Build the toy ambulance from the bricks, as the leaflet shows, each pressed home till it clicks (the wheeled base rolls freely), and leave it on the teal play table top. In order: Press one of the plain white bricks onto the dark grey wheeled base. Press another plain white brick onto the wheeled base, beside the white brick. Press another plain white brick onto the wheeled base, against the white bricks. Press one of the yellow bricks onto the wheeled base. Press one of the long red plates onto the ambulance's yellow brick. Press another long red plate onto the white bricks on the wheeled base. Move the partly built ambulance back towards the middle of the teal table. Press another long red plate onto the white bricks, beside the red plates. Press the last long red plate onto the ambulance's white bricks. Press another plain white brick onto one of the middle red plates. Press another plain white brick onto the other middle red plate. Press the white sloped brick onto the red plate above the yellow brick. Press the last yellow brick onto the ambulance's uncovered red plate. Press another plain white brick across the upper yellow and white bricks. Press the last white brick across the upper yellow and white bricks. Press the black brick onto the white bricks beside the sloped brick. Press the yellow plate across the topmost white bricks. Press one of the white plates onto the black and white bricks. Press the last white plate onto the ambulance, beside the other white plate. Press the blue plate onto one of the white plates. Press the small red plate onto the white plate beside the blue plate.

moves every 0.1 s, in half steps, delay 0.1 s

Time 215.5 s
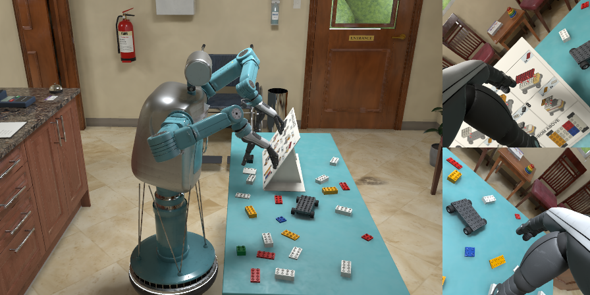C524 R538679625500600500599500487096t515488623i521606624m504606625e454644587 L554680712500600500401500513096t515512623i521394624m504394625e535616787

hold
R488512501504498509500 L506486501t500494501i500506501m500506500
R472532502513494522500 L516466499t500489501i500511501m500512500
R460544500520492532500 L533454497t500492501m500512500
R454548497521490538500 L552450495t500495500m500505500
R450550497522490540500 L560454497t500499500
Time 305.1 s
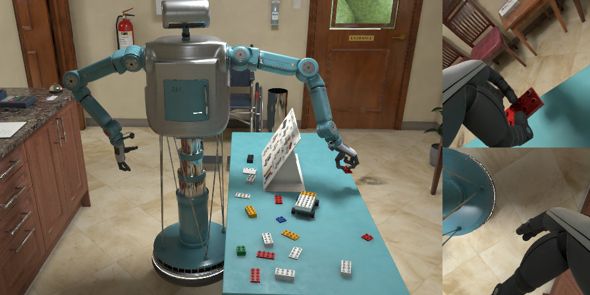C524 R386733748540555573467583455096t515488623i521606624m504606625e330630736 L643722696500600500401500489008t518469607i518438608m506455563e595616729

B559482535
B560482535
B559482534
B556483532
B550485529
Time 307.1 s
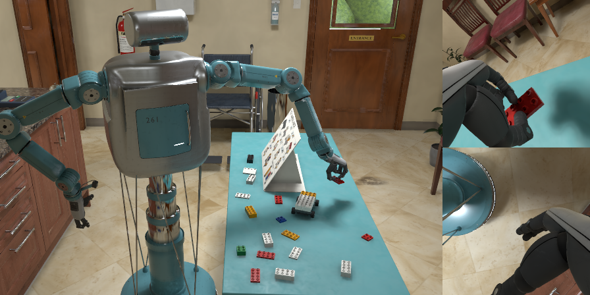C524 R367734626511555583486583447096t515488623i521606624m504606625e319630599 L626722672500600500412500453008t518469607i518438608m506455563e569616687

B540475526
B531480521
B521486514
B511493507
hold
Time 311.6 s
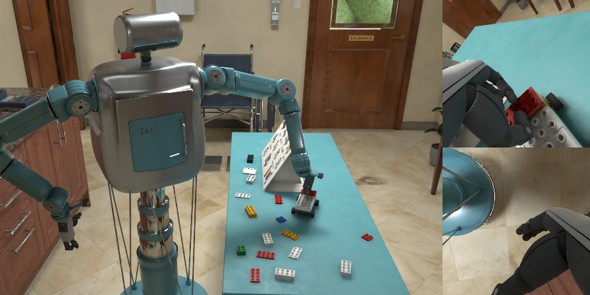C524 R366734596503555584491583446096t515488623i521606624m504606625e320630564 L595731662501600500458501409008t518469606i518437607m506455564e562623671

L497536496t500494498i501508498m500500499
L497544496i501509498
L504504500500500500500t500493498
L506506501
Li502510497
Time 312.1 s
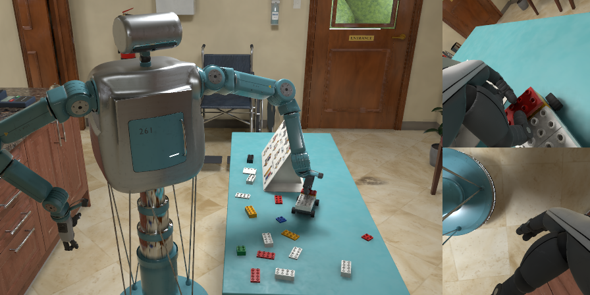C524 R366734596503555584491583446096t515488623i521606624m504606625e320630564 L595731662502600500458501409008t518469606i518437607m506455563e562623671

hold
hold
hold
L499508497
L499506497
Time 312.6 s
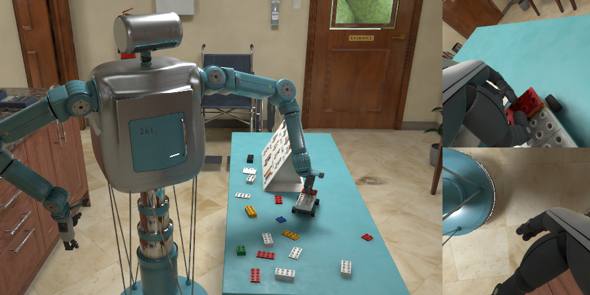C524 R366734596503555584491583446096t515488623i521606624m504606625e320630564 L596731663502600501458502409008t518469606i518437607m506455563e562623671

L498504499
L500502500
L500500500
L497504496
L493510492499500502500t500493497i501508496
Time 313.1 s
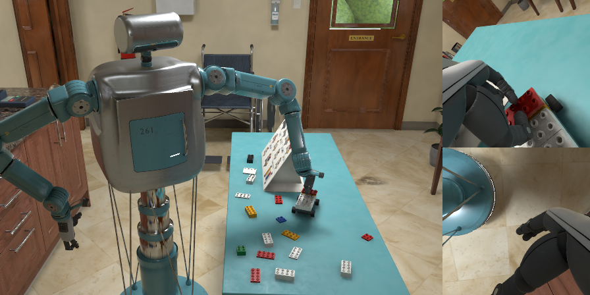C524 R366733596503555583491583445096t515488623i521606624m504606625e320630564 L596731663502600501458501409008t518469606i518438608m506455563e562623671

L490512488500502504500
L492508494500502504500t500492496i501509496
L495502497
L496496500
L497492501
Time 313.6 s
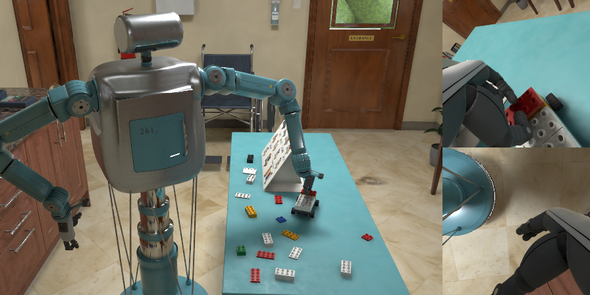C524 R366733596503555584491583446096t515488623i521606624m504606625e320630564 L595731661500600500457500410008t518469606i518438608m506455563e562623671

hold
hold
hold
L500502500500496500500
L500506500500494500500
L501508498
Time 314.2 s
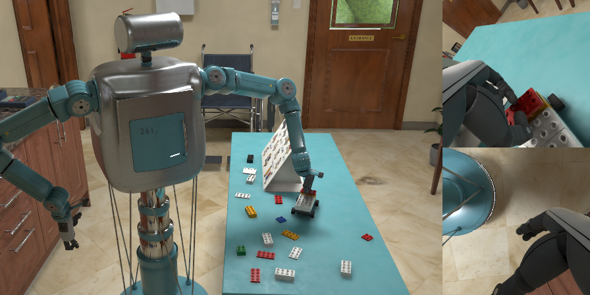C524 R366733596503555583491583445096t515488623i521606624m504606625e320630564 L594730661500600500459500409008t518469606i518438608m506455563e562622671

L500508500
L500510500
L500516500
L498522499
L499528497
